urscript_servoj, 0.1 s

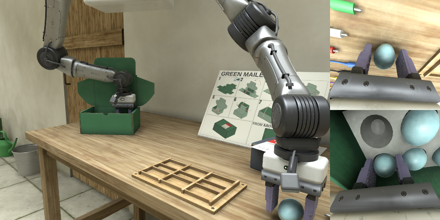R joints -14 28 -94 105 -13 -78 -91, -97 -77 56, -5 -1 -100, 13 -99 0, 42. L joints 28 33 -36 39 50 -59 144, 482 478 30, 0 0 -100, -48 -88 0, 52. Torso joints 602. Base. Camera 938 347 291, -96 -22 -18, -22 97 0
servoj([-0.2358, 0.4951, -1.6366, 1.8331, -0.2182, -1.3610, -1.5951]) # right
rq_move(142) # right
servoj([0.4967, 0.5709, -0.6329, 0.6828, 0.8794, -1.0383, 2.5211]) # left
rq_move(115) # left
set_torso([0.602])
set_base([0.000, 0.000, 0.0000])

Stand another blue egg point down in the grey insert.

servoj([-0.2341, 0.4925, -1.6357, 1.8216, -0.2163, -1.3519, -1.5943]) # right
rq_move(115) # right
servoj([0.5014, 0.5629, -0.6317, 0.6628, 0.8803, -1.0297, 2.5104]) # left
rq_move(153) # left
set_base([0.000, 0.000, 0.0001])
